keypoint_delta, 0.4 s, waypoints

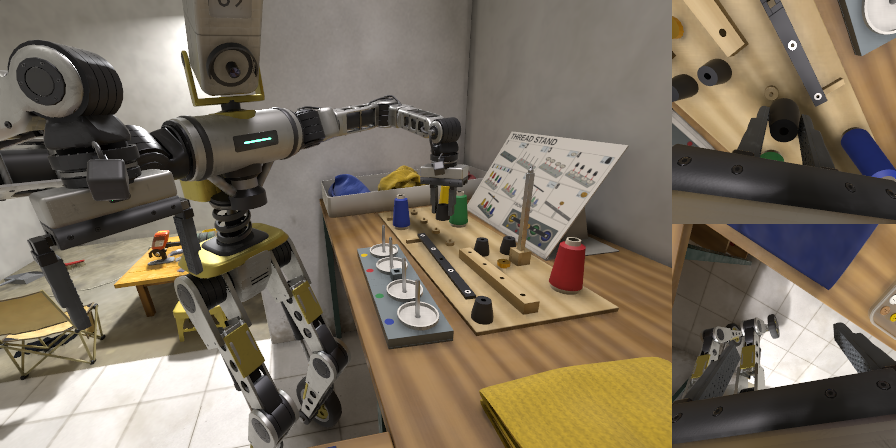R -233 170 305, 0 100 0, -61 0 -79, 110. L 267 295 817, 1 100 0, -78 0 62, 34. Base. Camera 1208, -3 35 93, 100 9 0

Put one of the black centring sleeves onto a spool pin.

R500500500 L342472462506499495490500505 B500500500
